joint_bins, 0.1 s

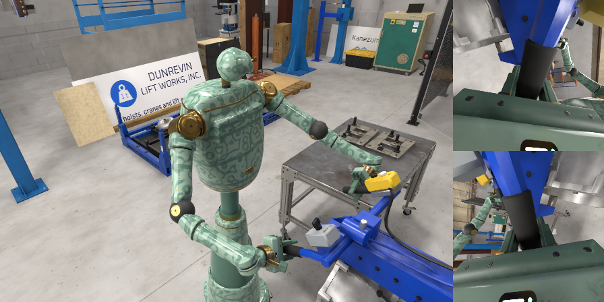R joints 30 34 -31 68 136 -75 -9, 517 -178 579, 25 92 -32, 45 -40 -80, 33. L joints 52 24 -29 21 148 -113 -16, 540 238 579, 7 -95 -30, -50 -29 81, 34. Torso joints 754. Base. Camera 875 -811 1418, -63 58 -52, 70 72 -4

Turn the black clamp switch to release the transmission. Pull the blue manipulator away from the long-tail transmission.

130 127 128 124 128 126 128 3 134 124 127 114 128 124 124 0 128 128 128 128
